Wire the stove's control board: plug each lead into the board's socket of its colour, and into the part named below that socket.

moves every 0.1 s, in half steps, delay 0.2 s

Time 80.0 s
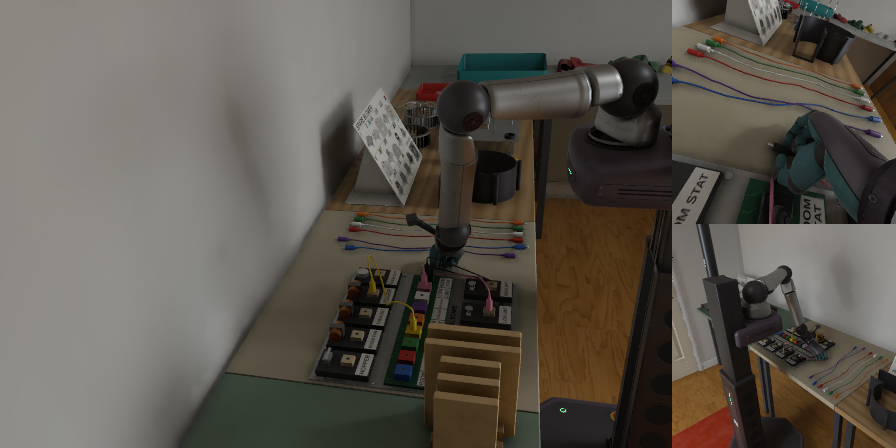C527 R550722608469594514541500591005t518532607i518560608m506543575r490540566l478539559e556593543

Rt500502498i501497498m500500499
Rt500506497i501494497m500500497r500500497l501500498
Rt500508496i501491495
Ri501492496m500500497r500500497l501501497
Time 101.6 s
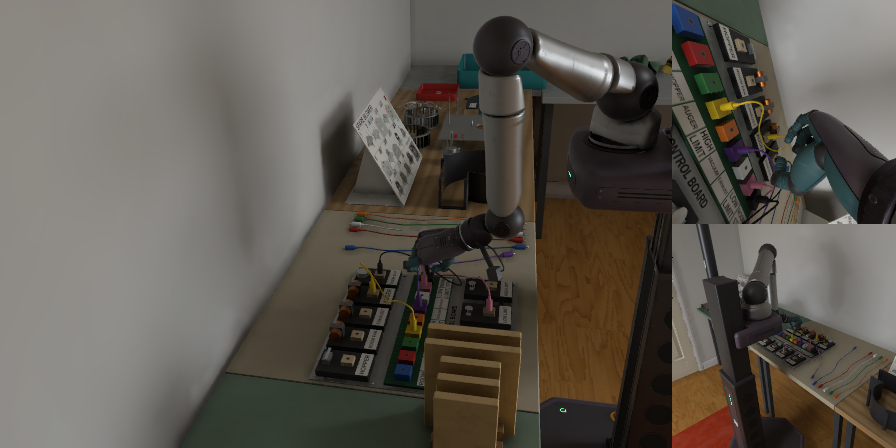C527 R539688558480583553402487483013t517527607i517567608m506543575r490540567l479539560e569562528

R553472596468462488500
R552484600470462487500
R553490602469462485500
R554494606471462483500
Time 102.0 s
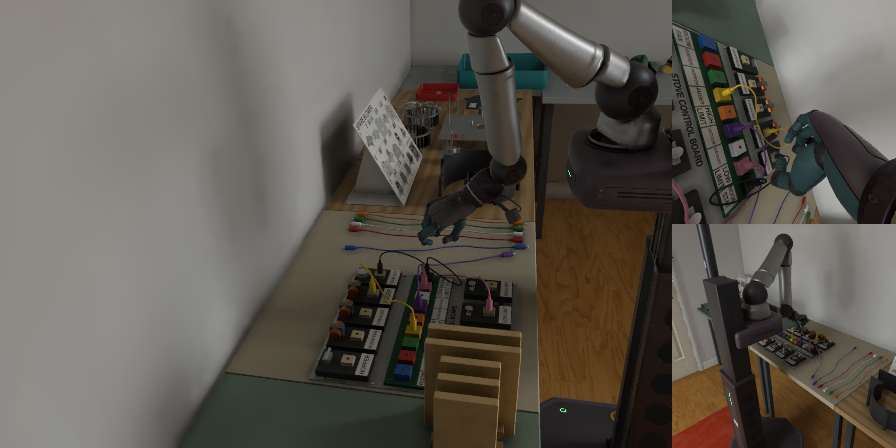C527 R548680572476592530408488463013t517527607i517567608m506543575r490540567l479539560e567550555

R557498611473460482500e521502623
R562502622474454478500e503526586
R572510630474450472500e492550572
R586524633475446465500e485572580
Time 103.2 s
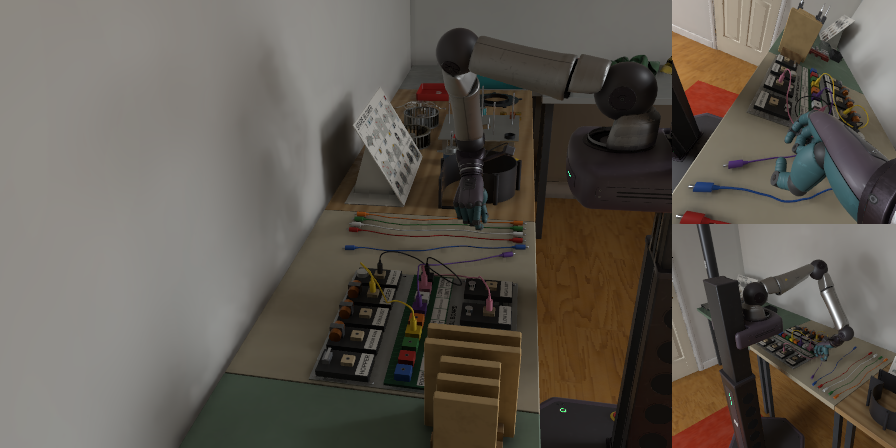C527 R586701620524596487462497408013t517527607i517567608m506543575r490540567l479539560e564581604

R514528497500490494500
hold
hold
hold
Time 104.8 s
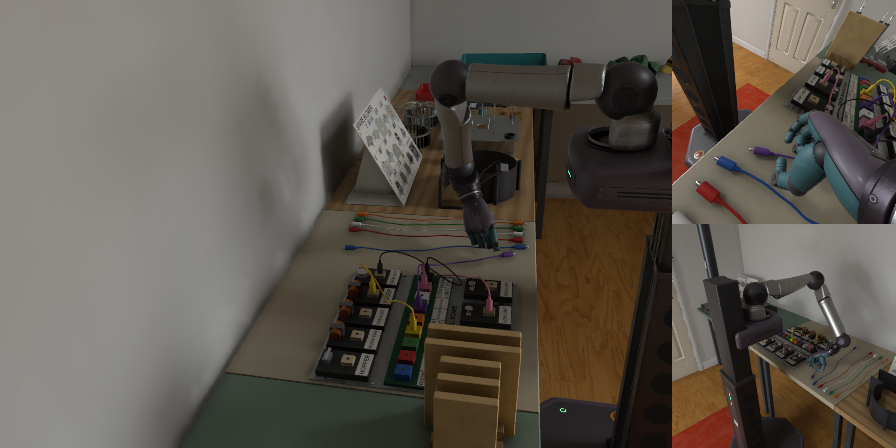C527 R595714618535594500501500400013t517527607i517567608m506543575r490540567l479539560e559596597

R517532504
hold
R502506500
hold
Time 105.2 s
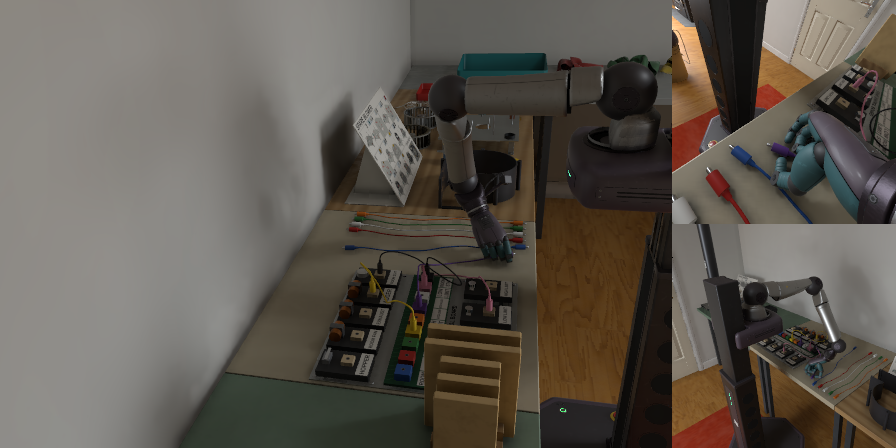C527 R600722618534594504513500401013t517527607i517567608m506543575r490540567l479539560e559603595

hold
Rt500505500i501495500
hold
hold
Ri500495500
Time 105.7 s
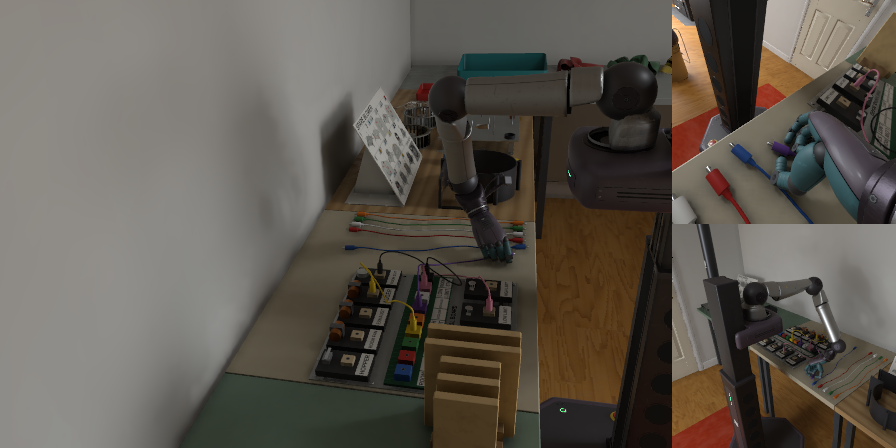C527 R600722618534594504513500401011t518528606i518565608m506543575r490540567l479539560e559604595

Ri500495500
Rt499498500
Rt499497500i500495500
hold
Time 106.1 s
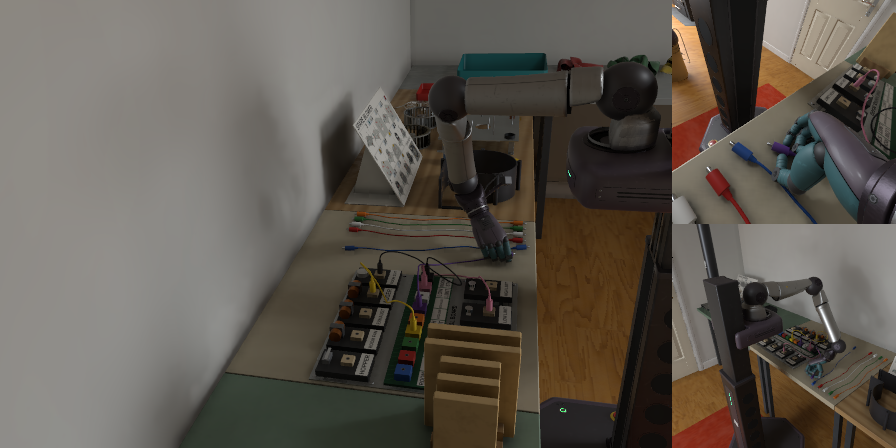C527 R600722618534594504513500401005t518531606i518559608m506543575r490540567l479539560e559604595

Ri501495501
Rt500500501i500499500
Rt500504499i500497498m500501498r500500498l500500499
Rt501508498i501495497m500500497r500500497l500500497
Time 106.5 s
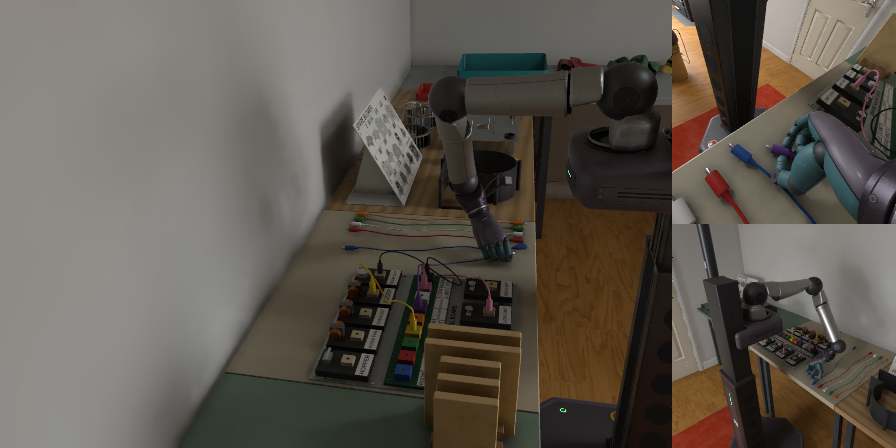C527 R600722618534594504512500401005t518529606i519555608m506543575r490540567l479539560e559604595

Rt501509497i502493496m500500497l501500497
Rm500500497r500500497
R502500500t500507497i501492496m500500497r500500497l501501498
Rt500507497i500491496m500500497l501500498
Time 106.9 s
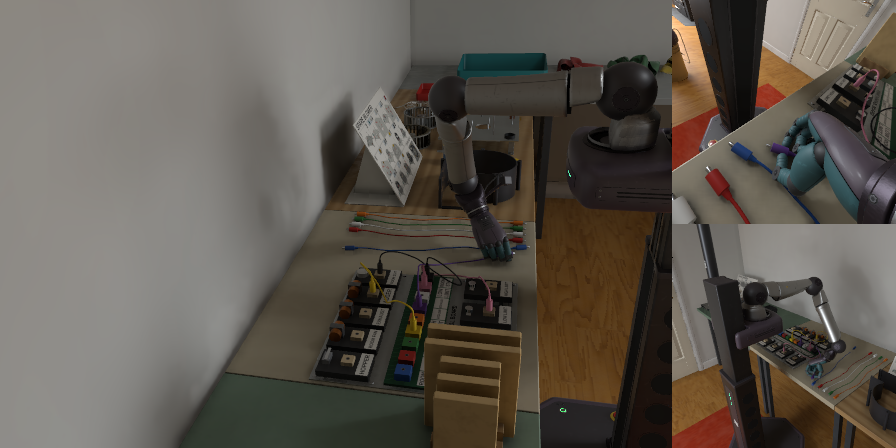C527 R600722618534594504513500401002t518533606i520556608m506543572r490540564l479539557e559604595

Rm500500497r500500497l500500498
Rm500500497r500500497l500500498
R498490490
R492476477t500507496m500500497r500501497l500501498
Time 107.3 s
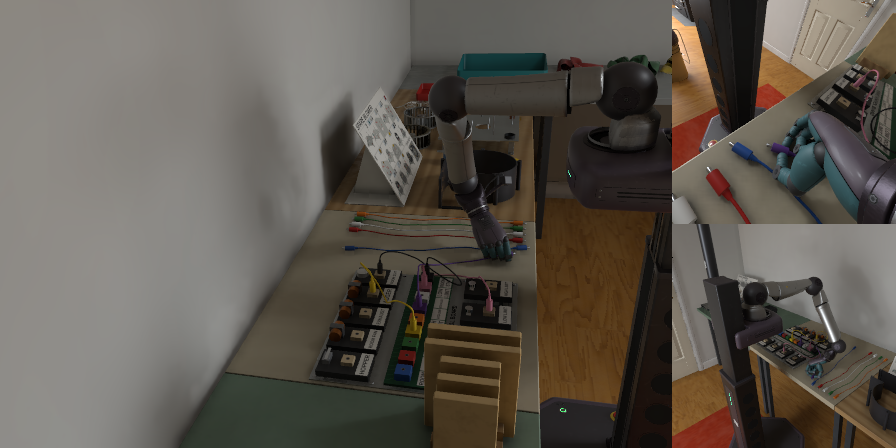C527 R600722618534594504513500401002t518533606i518556608m506543568r490540561l479540555e559604595

R486456460t500506497i502491496m500500497l500501498
R483442451499498502500t500504498i502493497
R478430439495496505500t500503498i501494497m500501499r499501499l500501499
R474420430490494511500r499502500
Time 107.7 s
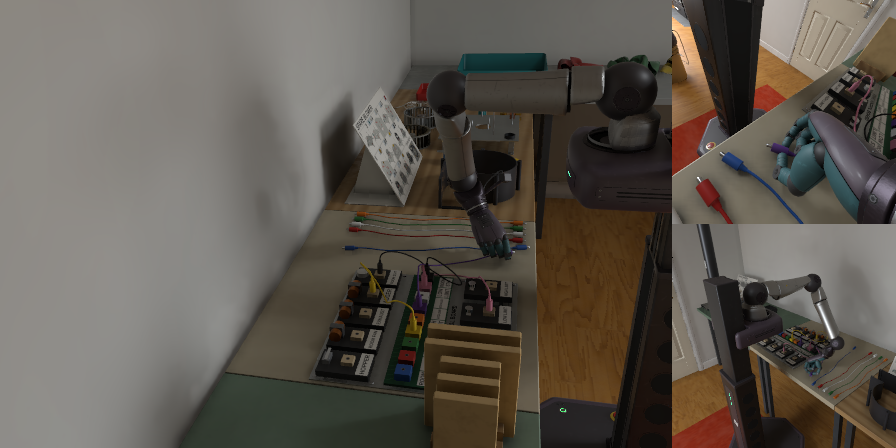C527 R598718614534594504513500401002t518533607i519556609m506544564r490541558l479541552e558600592

R469408419487492516500m500501501
R466396408485492520500l500500501
R461386396483492523500t500504498i502493497
R459380387482494525500t500505497i502492496m500500499l501500500
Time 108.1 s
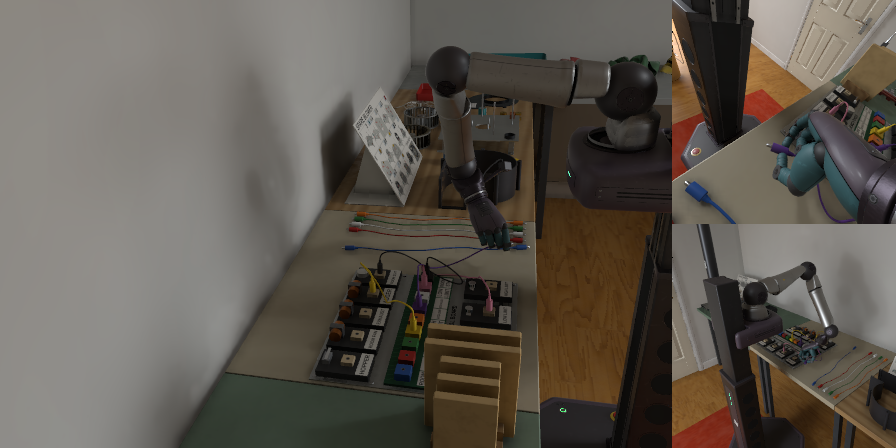C527 R593703601527596501517496402002t518533607i518557609m506544564r490542557l478542552e556585583

R454384378483494529500i502491496r500501499l500500499
R452394368482498534500t500506496i501491495
R447414357483500537500t500507496i501490495
R442440348481506540500i501490494m500501499r500500499
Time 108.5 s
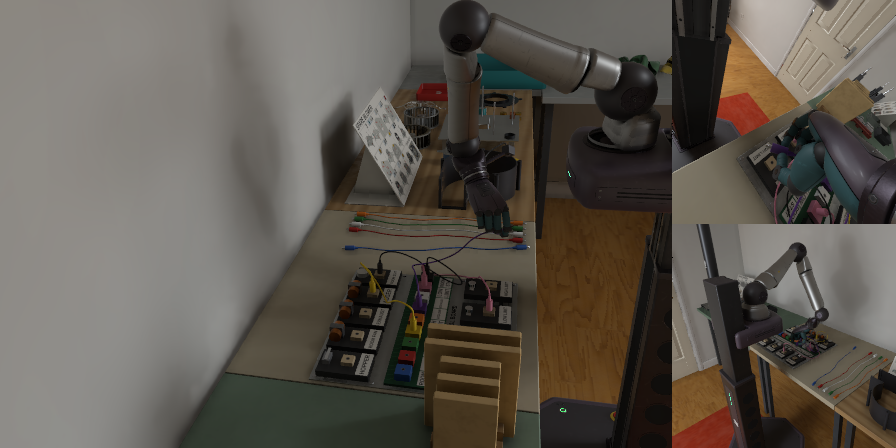C527 R585683581511599492522490403002t518533607i520556609m506545564r490543557l478542552e561561572

R440470340482510544500
R439494336485514547500
R443522341487518553500
R449552356489522554500e457560470
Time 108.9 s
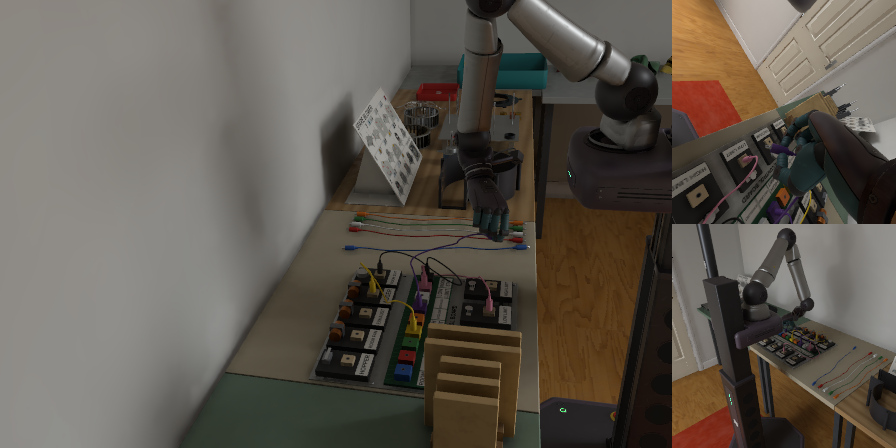C527 R573673553486597482522485404002t518533607i520556609m506545563r490543556l478541551e571544563

R460582384494524555500e429614464
R470604417497524554500e419660459
R483612449499524554500
R493610471500522549500
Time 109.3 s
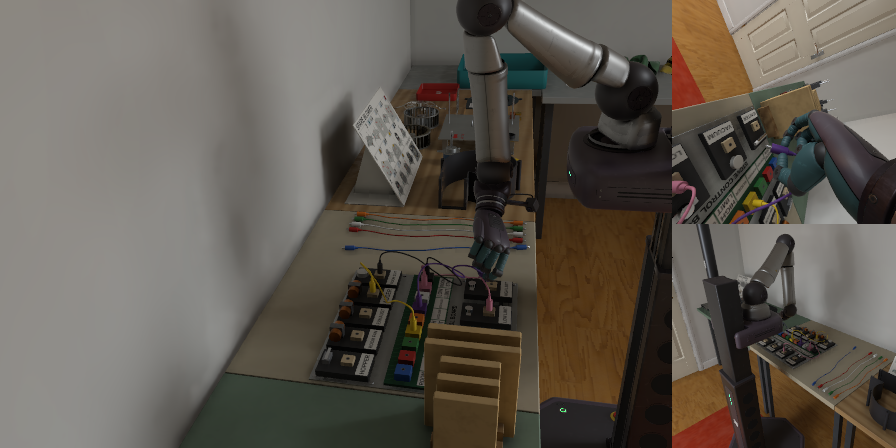C527 R563682528454587480515486402002t518533607i520556609m506546563r490543556l478541551e566551557

R499598488502518539500
R501584498502512524500t501508496
R502562501
R502534501t502506496i500491495
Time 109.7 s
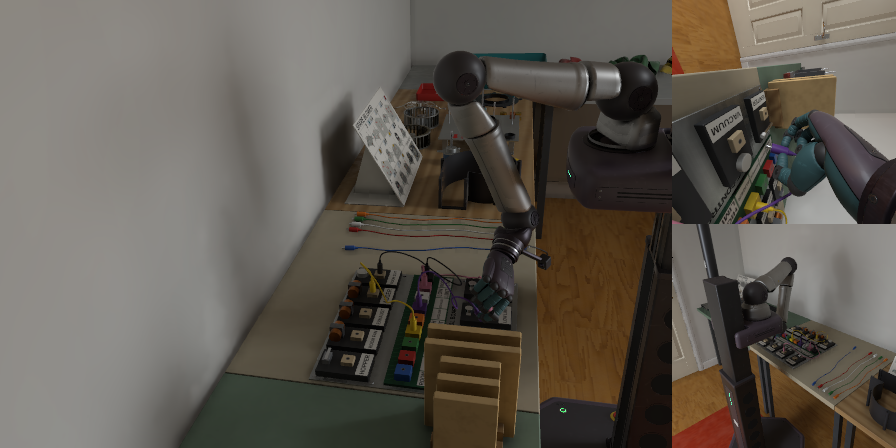C527 R560700523431571488506489401002t518533607i520556609m506546563r490543556l478541551e555581552

Rt501504498i499494497
R502502501t501503498m500499501l501500500
Rr500500501l501500501
Ri501494497m500499502
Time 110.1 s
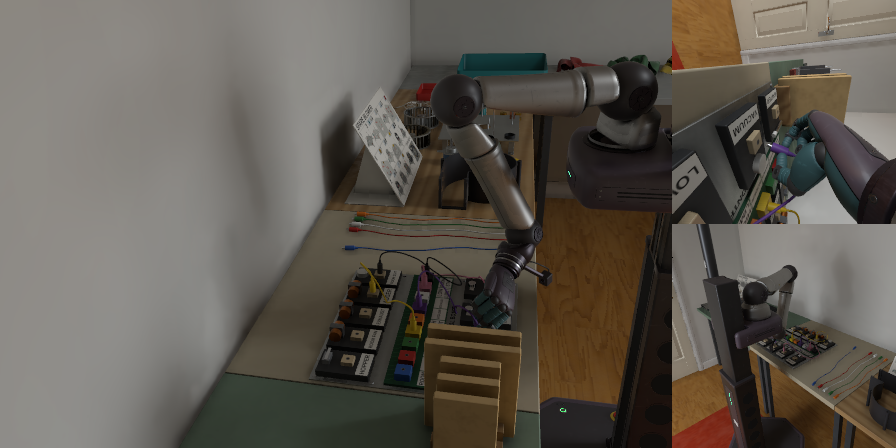C527 R560706523429569489505489401003t519533607i518556609m506546563r490543556l478541551e554592552

hold
hold
hold
R503498503
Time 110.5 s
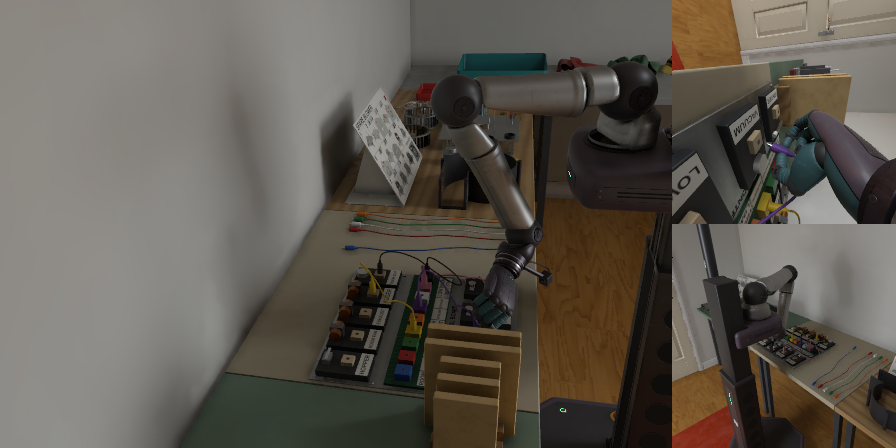C527 R560706523429569489505489401002t519533607i518556609m506544564r490543557l478541552e554592552

hold
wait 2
R507504504
R510508508
R514514507
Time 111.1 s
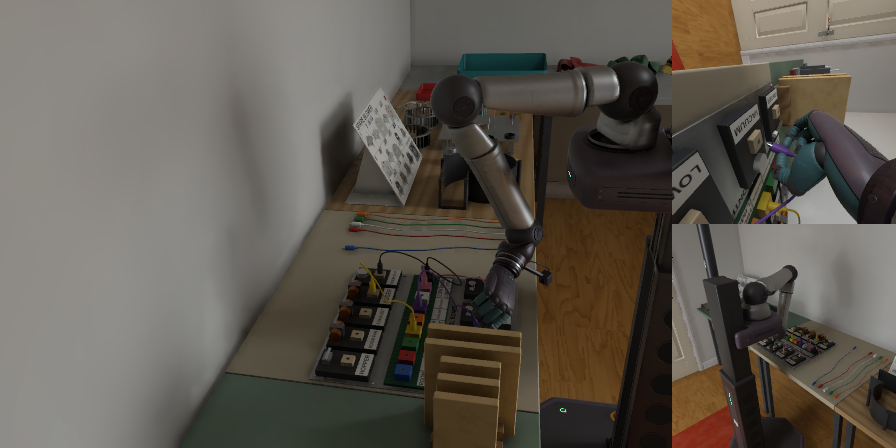C527 R560706523429569489505489401002t519533607i518556609m506544565r490543557l478541552e554592552

R513516503
R513512501
R512504499
R518500499
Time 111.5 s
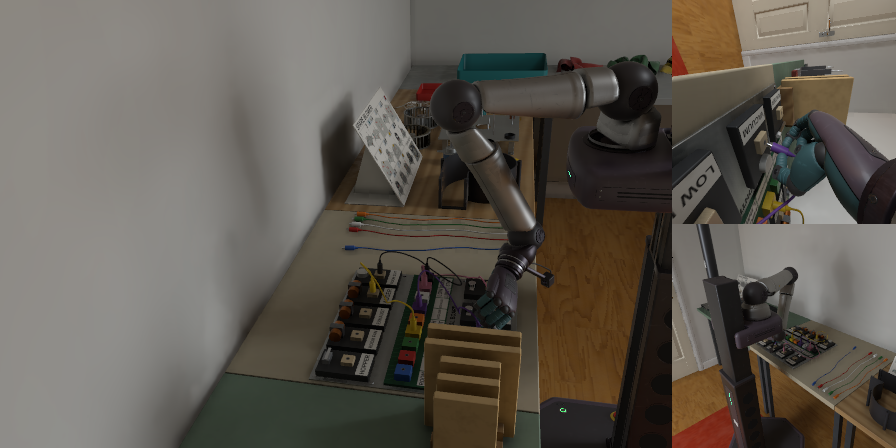C527 R562708524429569489505489401002t519533607i518556609m506544565r490543557l478541552e554595552

R522500498t499504497i501493496
R520502499t500505497m500500499
Ri502492496r500500499l500500499
Rt501506496i502491495m500501499
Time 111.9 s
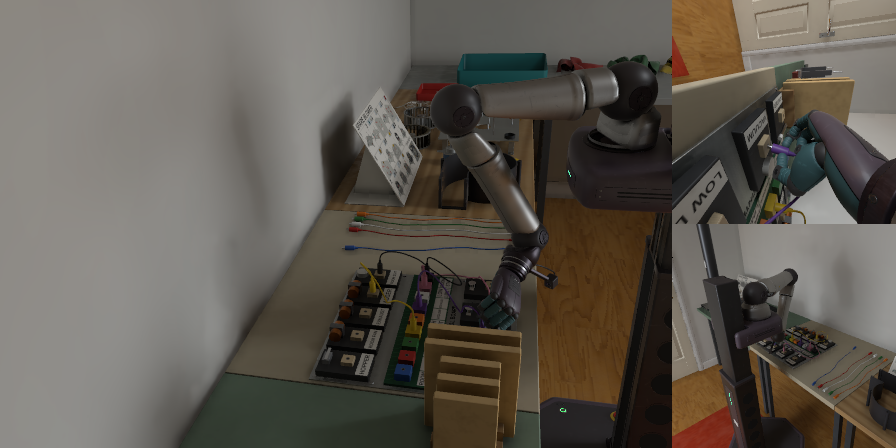C527 R564708524429569489505489401002t518533607i518556609m506544565r490543557l478541552e554597552

Rt501507496i502490495m500501499
hold
Rt501508496i502489494
Rt502515492i503483489m500499501l501500501
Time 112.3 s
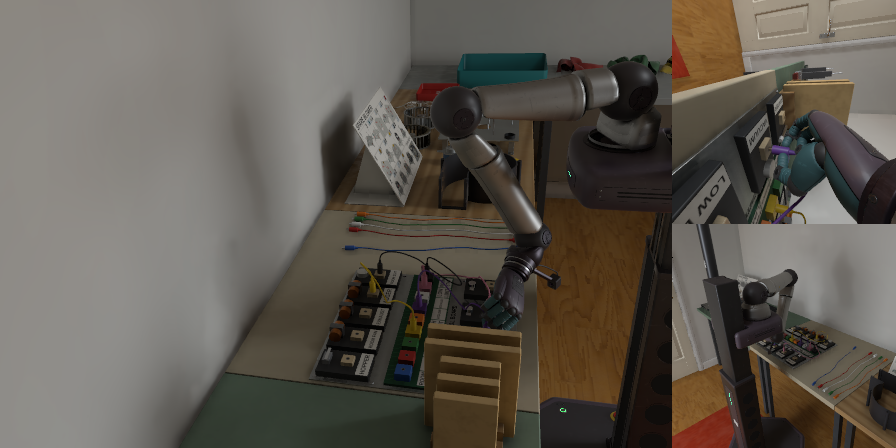C527 R565708523429569489505489401002t517533606i519556609m506545563r490543557l478541551e554598552

R504500501t504524485i505475481r500500501
R504502501t505527481i505473477r499500500
R504502501t505527481m500500499r500500499
R504508501m500501499l500500499
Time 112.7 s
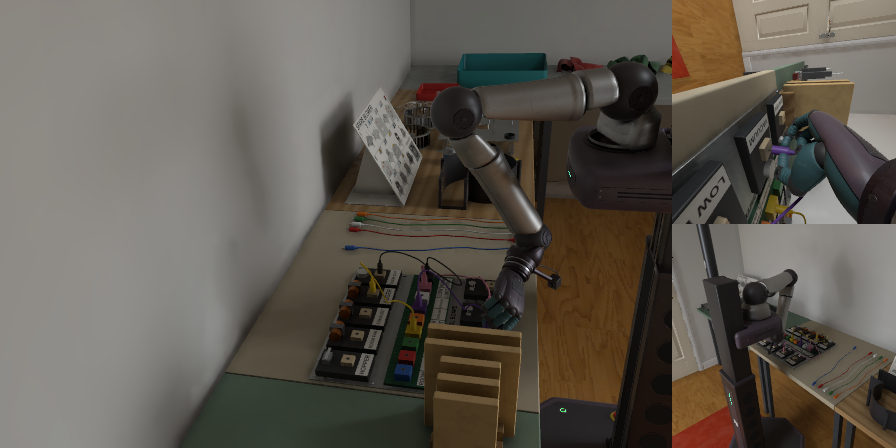C527 R565709523429569489505489401002t516534607i519556609m506544564r490543557l479541552e554598552

R504516501i507473477
R504522501500500502500
R504522501500500506500
R504520499500500502500
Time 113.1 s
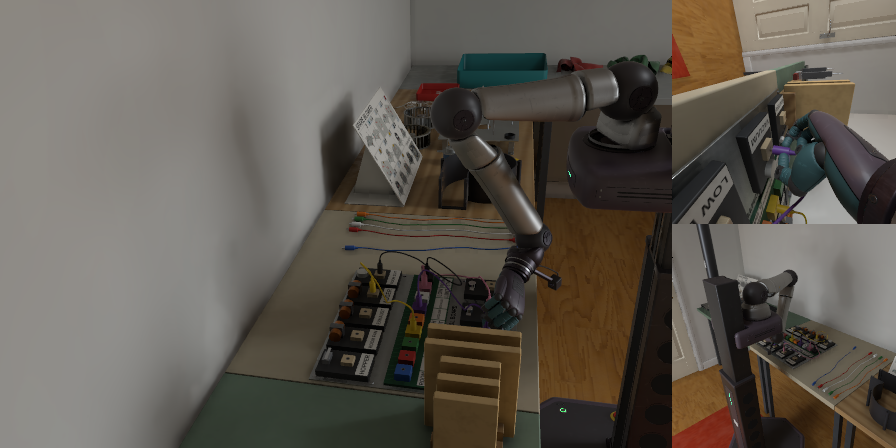C527 R565709524429569489505489401002t516534607i518557609m506545563r490543556l478541551e554599552

R502514500500500494500
R500512500501500489500
R502512500501500496500
R502508500500500502500
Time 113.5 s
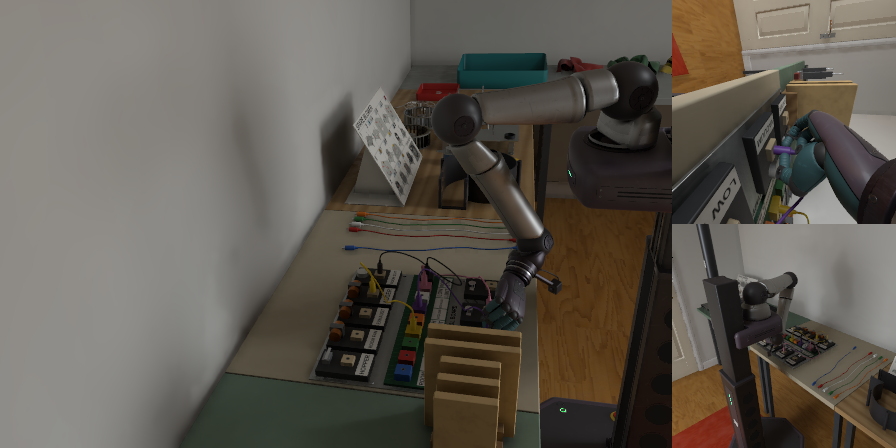C527 R565711524428568489505489401001t515535606i518557609m506545563r490543556l478541551e554601552

R502504500
R502502500
R502498500
hold
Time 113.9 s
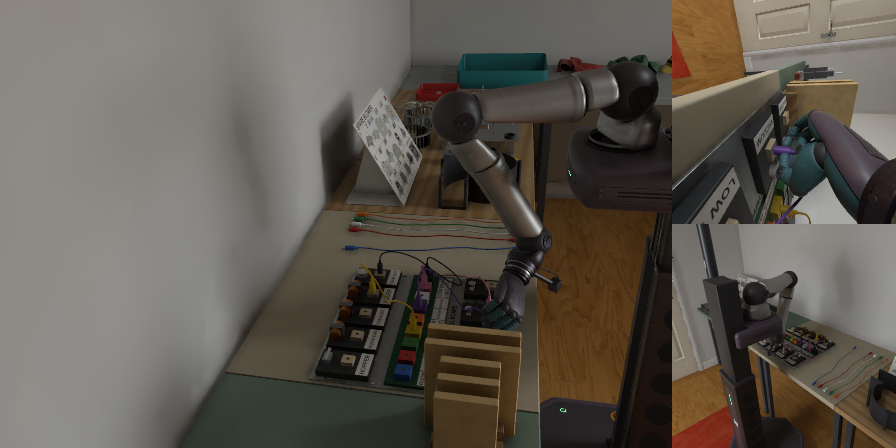C527 R565711524429569489505490401001t515535606i518557609m506545563r490543556l478541551e554600552

hold
Rt506527481
Rt505523484i506475480m500500501r500500501l500500501
Rt504511493i503488491m500499505r500499504l501498502
Rt502497499i500504497m500497508r500497506l501498505
Rt502493500i499510498m500499505r500499505l501498507
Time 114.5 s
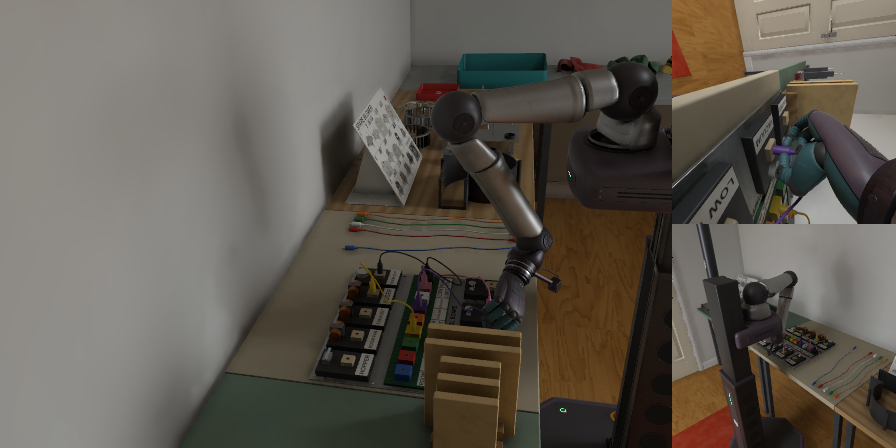C527 R565711524429569489505490401001t516535607i518557610m506545563r490543557l478541551e554600552

R504502501t502491501i499511499r500499504l500499506
Rm500500503r500500504
R502500501t500498500i500502500m500500505r500500505
Rr500500505
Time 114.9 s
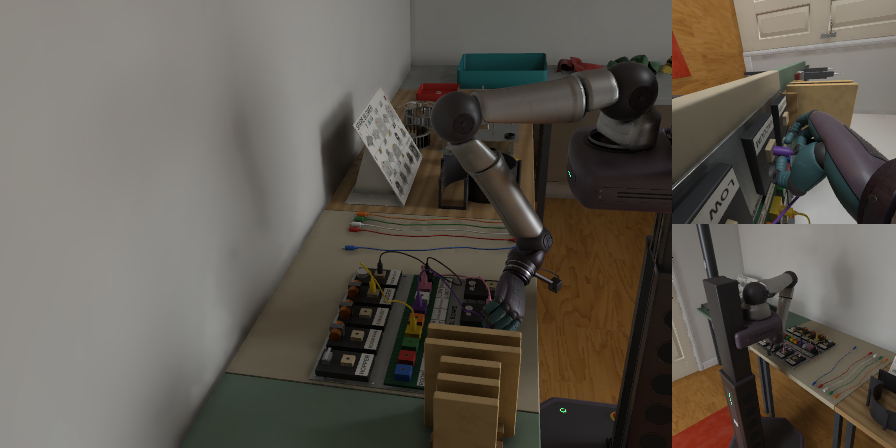C527 R566711523429569489505490401013t518527607i517566607m506544569r490541563l479539558e554600552

R505486503r500500505
R512468505m500501503
R518444512502496500500t500501500
R520426520504490499500m500500501r500500499
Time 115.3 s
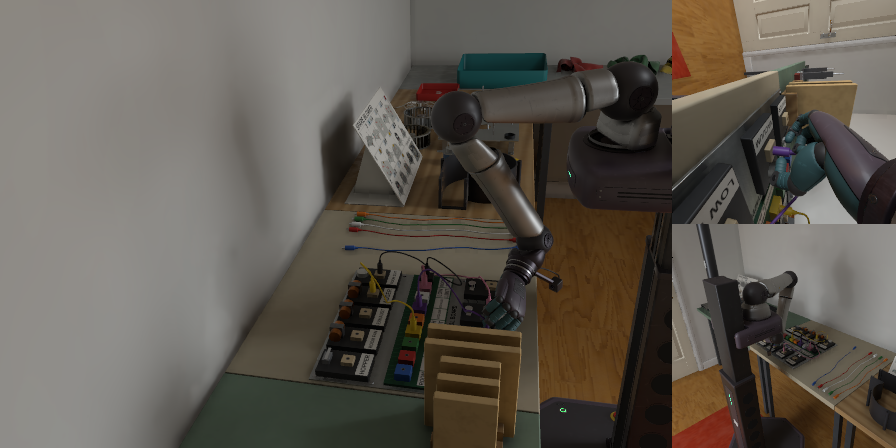C527 R566710524429569489505489401014t518527606i518567607m506543574r490540568l479539559e554600552

R513414536508474498500m500500499
R506408554516456496500m500500499r500500498
R489410579522440496500r500500498
R470414603526430497500
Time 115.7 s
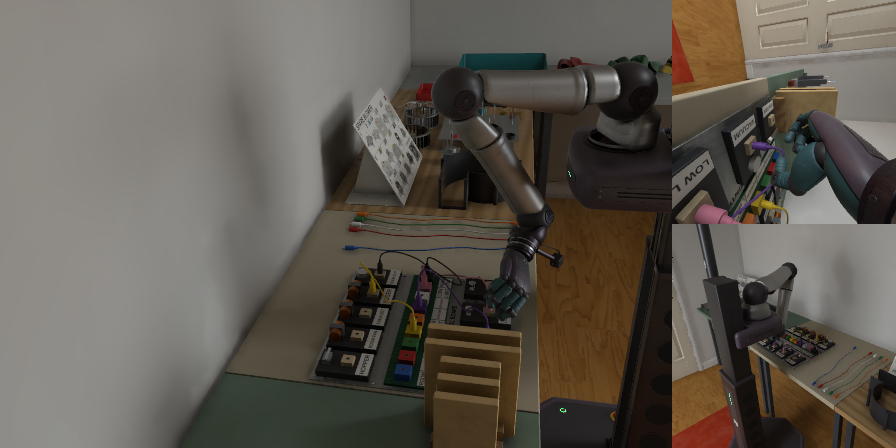C527 R569697527431570485514492401013t518527606i518567607m506544575r490540568l479539559e554588552

R452426626531422500500e548376488
R436438644534416504500e540414486
R428450655537412507500e524456488
R421460659535410510500e507488496
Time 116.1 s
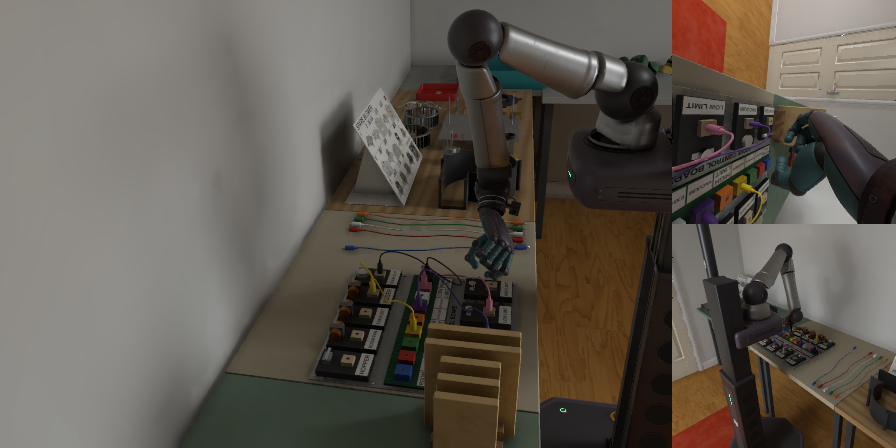C527 R564683544441574468554507416013t518528606i518567607m506544574r490540567l479539559e561562550

R421468659534408512500e493512504
R419472661533406514500e484528510
R421476660533406514500
R423478660531406515500
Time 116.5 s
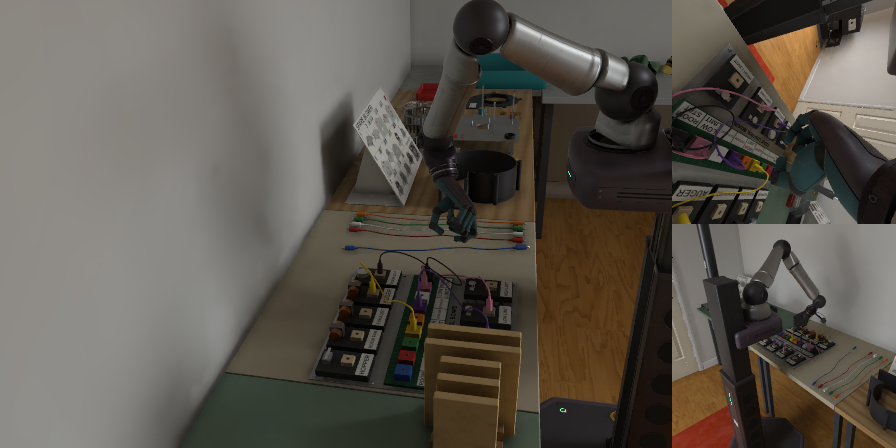C527 R551676570457579456588525459013t518528606i518567607m506544574r490540567l479539559e564558549

R423486660533410514500
R423494660535412514500
R421512659538416513500
R417530651542418512500
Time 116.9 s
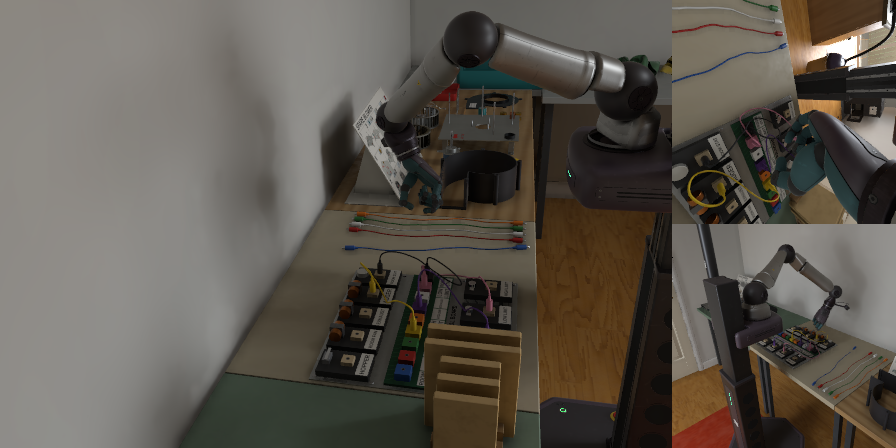C527 R538673598476585452592535516013t518528606i518567607m506544574r490540567l479539559e560564553

R415556637547422515500
R415582619550426518500
R420604593553430523500
R429616568554434527500
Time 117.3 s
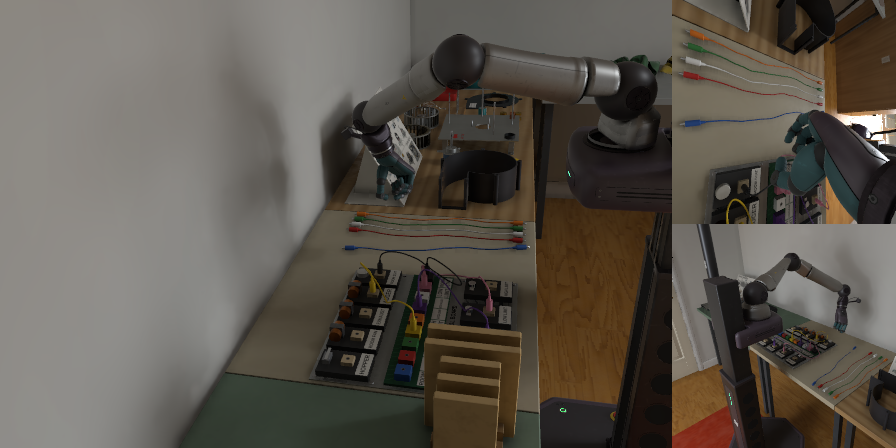C527 R524679624489594467570531564013t518528606i518567607m506544574r490540567l479539559e556575558

R439614544552438532500
R449606527548442535500
R459596517540450535500
R468586510533460531500
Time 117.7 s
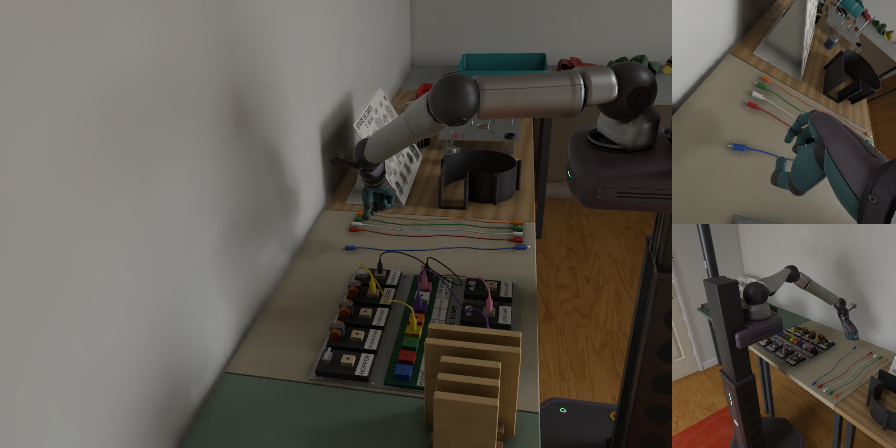C527 R511698637483598491535515593013t518528606i518567607m506544574r490540567l479539559e554592554

R479566505520472522500
R488538501
R498516500503494505500
R502504500
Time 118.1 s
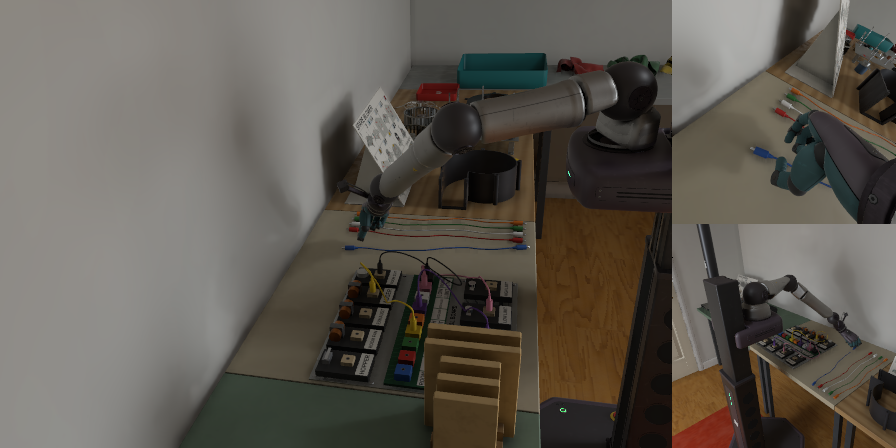C527 R505711640468595503511501599013t518528606i518567607m506544574r490540567l479539559e554606551

hold
hold
hold
R488520503
R474538505500498502500
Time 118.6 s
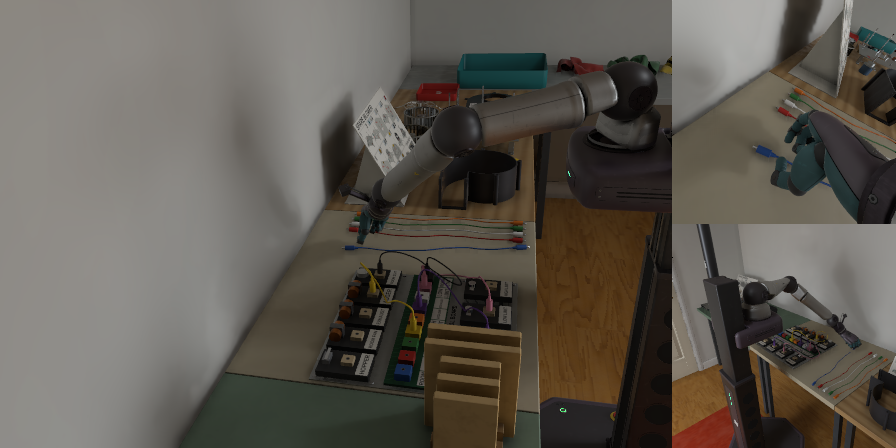C527 R505712639467594503510500599013t518528606i518567607m506544574r490540567l479539559e555607551

R469548506
R472542505
R484532502
R494524500
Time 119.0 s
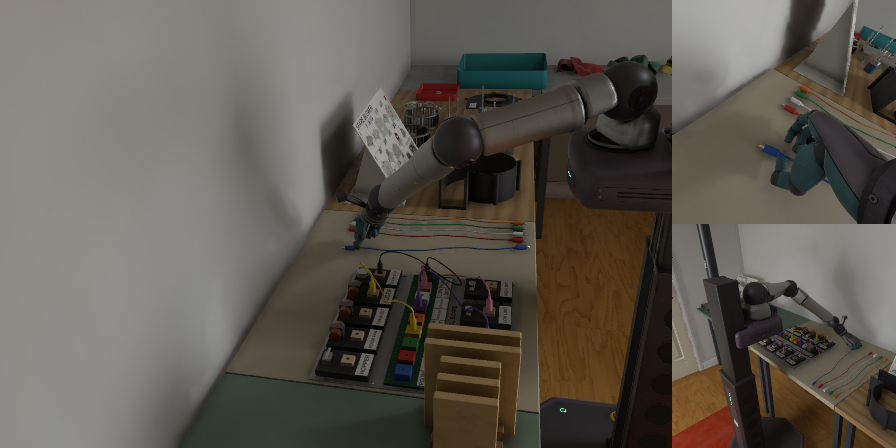C527 R501718640466594503509500600013t518528606i518567607m506544574r490540567l479539559e556615552

hold
hold
hold
Rt499504500i500496500
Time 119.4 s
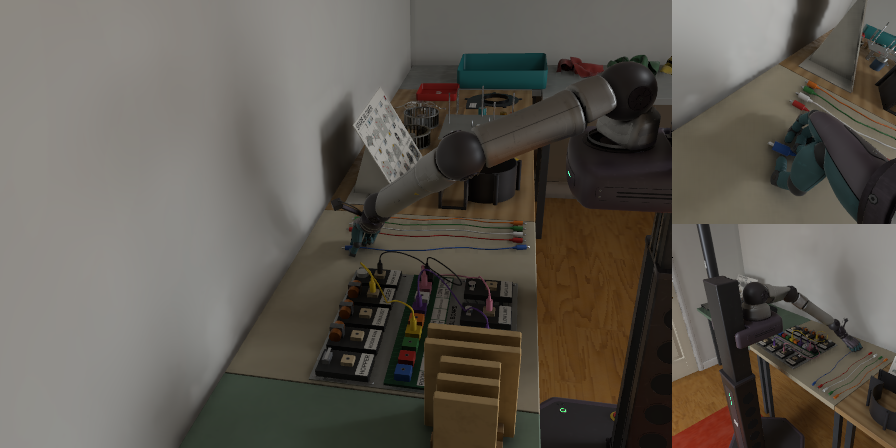C527 R499722640466594503509500600013t518528606i518567607m506544574r490540567l479539559e557621553

Rt500504500
Ri500495500
Ri501495500
Rt500502501
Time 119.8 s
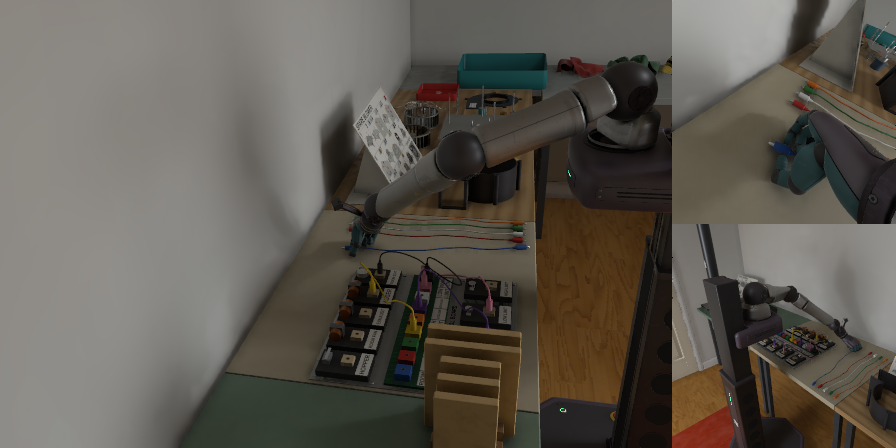C527 R499722640466594503509500600008t518530606i518564607m506544574r490540567l479539559e557621553

Ri501496501
Rt499497500i500496500
Ri500495500
Rt500502499i500498499r500500499
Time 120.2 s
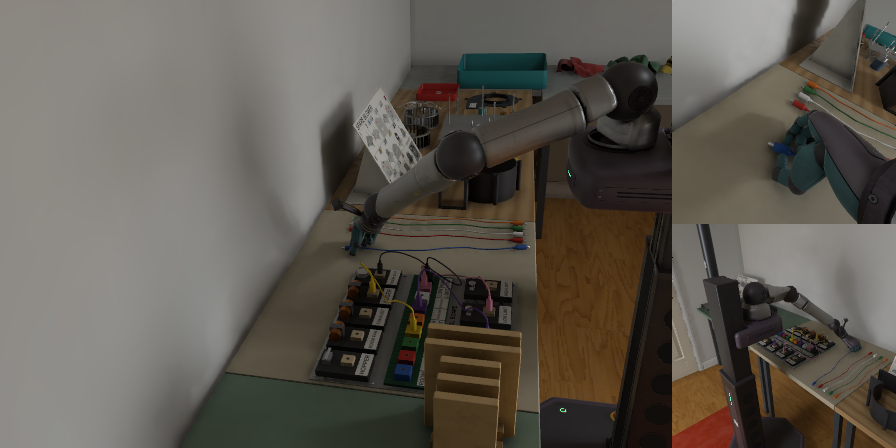C527 R499722640466594503509500600004t518532606i519559608m506544574r490540567l479539559e557621553

Rt501507498i501497498m500500497r500500497l500501498
Rt501510497i501496497l501501497
Rm500500497r500500497
Rt500507497i501493497m500500497r500500497l501501498
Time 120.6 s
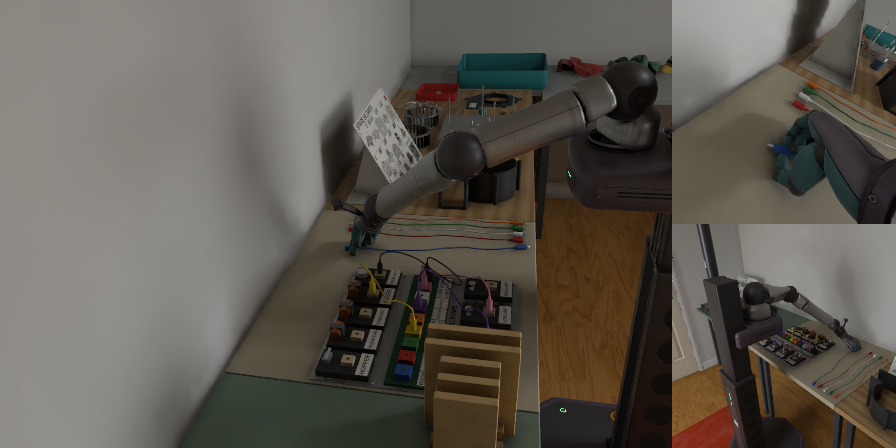C527 R499722640466594503509500600003t518533606i519557607m506544573r490540565l478539558e557621553

R502498501t500506498i501494498m500500497r500500497l500500498
R502494501t500506498i501493497m500500497r500500497l500500498
R502476500m500500497r500500497l500500498
R500452498500502500500t500504498i500495497m500500497l500501498
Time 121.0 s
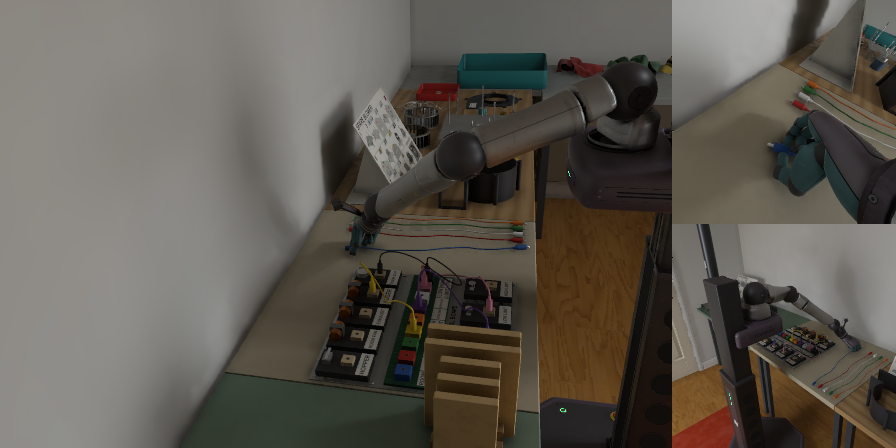C527 R499722640466594503509500600002t518534606i519558607m506544569r490540561l479540555e557621553

R496428493493512498500t500502499i500497499m500500497r500501497l500501498
R495414487486528493500
R490408478472554489500m500501499
R485408467462574487500t501503499i501496498m500501499r499502499
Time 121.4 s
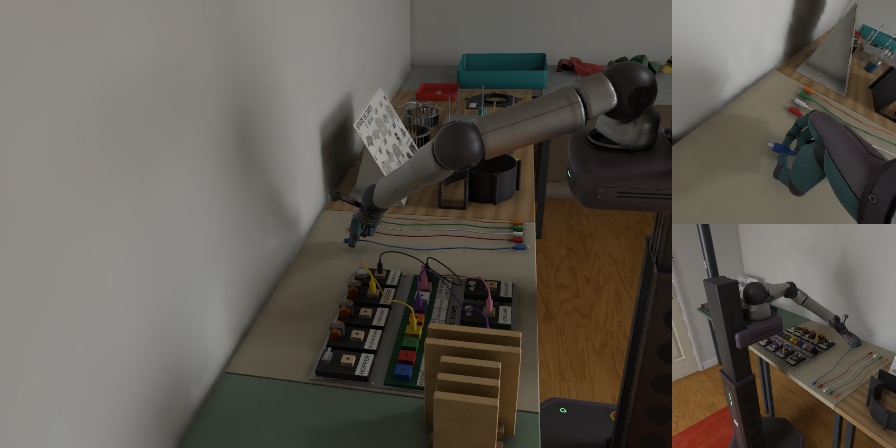C527 R498714639467594503513502599002t518534606i518558608m506544565r490541558l479541553e556615552

R476412455452588490500t501504498i501495497m500501499l500501499
R473418443449592494500t501505498i501494497m500500499
R465428428450594498500t500506497i501493496m500500499r500501499
R460442415452592504500m500500499
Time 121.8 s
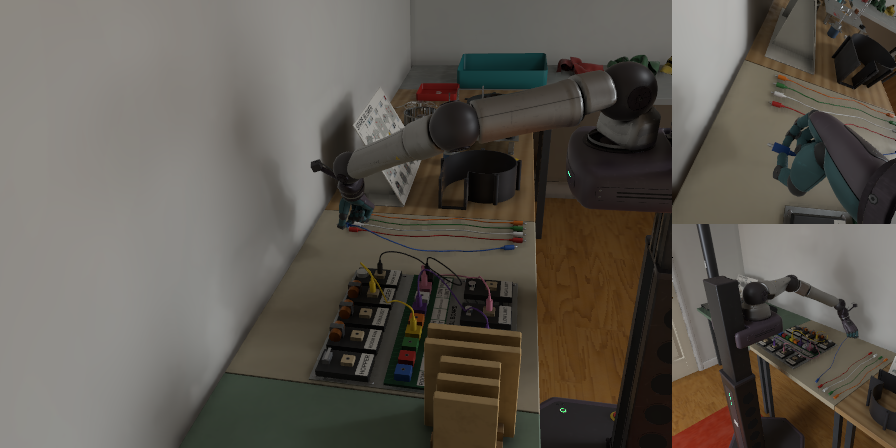C527 R495699632472596494554521582003t518534606i518558608m506545564r490542557l478541552e554606554

R455458404455592509500t501507496
R451472397460592512500t501507497
R450486393464592511500
R449498389466594513500
